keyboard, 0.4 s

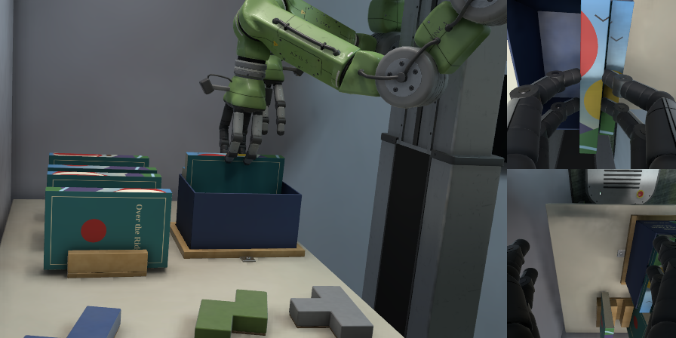R 30 168 1370, 0 100 0, 32 0 -95, 126, tips 18 -74 147, 18 74 147, -18 74 147, -18 -74 147. L -15 209 1191, -8 100 1, -30 -4 95, 17, tips 18 17 146, 18 -17 146, -18 -18 146, -18 16 146. Camera 372, 2 19 98, 100 -9 0

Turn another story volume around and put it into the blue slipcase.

L> a1 f15 w3 i1 x15
